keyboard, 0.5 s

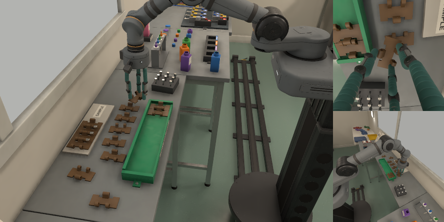R -117 655 1016, -2 100 -1, -90 -2 -44, 50. Base. Camera 721, 0 59 81, 100 0 0

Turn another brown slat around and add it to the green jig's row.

> d37 f1 s55 q50 x6
